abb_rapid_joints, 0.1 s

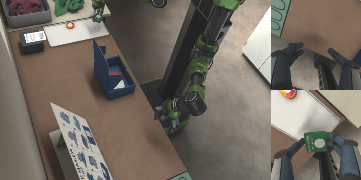R joints 43 -5 100 39 -87 96, 394 -423 101, 2 -5 -100, -76 -65 1, 53, tips 0 -36 145, 12 35 147, -12 34 147. L joints 48 0 106 43 -112 73, 396 450 176, 17 6 -98, 35 -94 0, 66, tips 0 42 146, 12 -41 147, -12 -41 147. Torso joints 772. Base. Camera 885 843 1223, -35 -47 -81, -90 42 14
T_ROB_R: MoveAbsJ [43.1,-5.4,99.8,38.8,-87.1,95.8], vmax, fine, tool0;
T_ROB_R: g_MoveTo 52.9;
T_ROB_R: Set_thumb [0.0,-35.5,145.1];
T_ROB_R: Set_index [11.5,34.6,146.5];
T_ROB_R: Set_middle [-11.5,34.3,146.5];
T_ROB_L: MoveAbsJ [48.0,0.2,105.8,43.1,-112.3,73.2], vmax, fine, tool0;
T_ROB_L: g_MoveTo 65.6;
T_ROB_L: Set_thumb [0.0,41.8,145.5];
T_ROB_L: Set_index [11.5,-40.9,146.6];
T_ROB_L: Set_middle [-11.5,-40.9,146.8];
Set_torso [771.5];
Set_base [0.0,0.0,0.0];

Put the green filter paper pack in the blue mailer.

T_ROB_R: MoveAbsJ [35.6,-6.9,101.7,37.5,-84.5,99.5], vmax, fine, tool0;
T_ROB_R: g_MoveTo 38.3;
T_ROB_R: Set_thumb [0.0,-22.4,143.0];
T_ROB_R: Set_index [11.5,24.4,145.0];
T_ROB_R: Set_middle [-11.5,23.2,144.8];
T_ROB_L: MoveAbsJ [48.1,0.2,105.7,43.1,-112.3,73.1], vmax, fine, tool0;
T_ROB_L: Set_thumb [0.0,41.9,145.5];
T_ROB_L: Set_index [11.5,-41.2,146.6];
T_ROB_L: Set_middle [-11.5,-41.3,146.8];
Set_base [-0.1,0.0,0.0];
